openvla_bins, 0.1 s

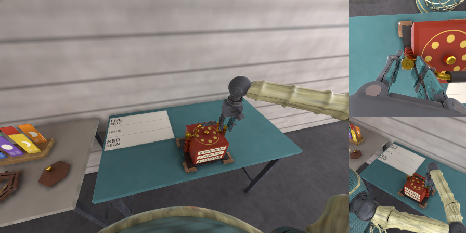R 271 48 707, 0 75 67, -99 -6 8, 31. Base. Head -10 41. Camera 695, 0 -75 -66

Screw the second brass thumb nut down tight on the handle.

128 125 125 128 116 118 71 128 128 128 128 128
